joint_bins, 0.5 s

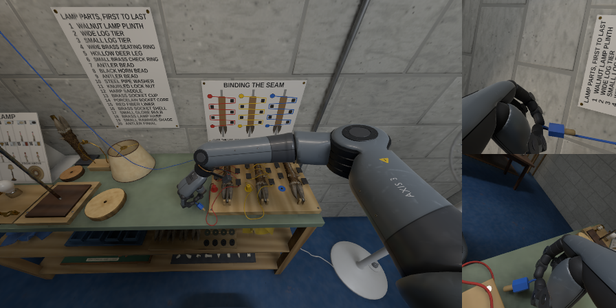R joints 89 30 -88 92 122 -48 -57, 460 139 773, 4 3 -100, -51 86 0, 0, tips 17 38 108, 24 51 109, 6 44 69, -13 41 61. L joints 70 77 1 83 52 -71 -26, 582 544 1400, 70 52 -49, -71 39 -59, 0, tips 17 -39 108, 24 -49 109, 6 -44 69, -13 -41 61. Torso joints 513. Base. Head 0 40. Camera 135 0 1278, 77 0 -64, 0 -100 0

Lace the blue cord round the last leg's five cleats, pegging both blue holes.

156 167 117 167 118 154 176 0 128 128 128 128 128 128 128 128 128 128 128 128 132 137 132 120 127 131 120 0 128 128 128 128 128 128 128 128 128 128 128 128 128 128 128 128 128 128
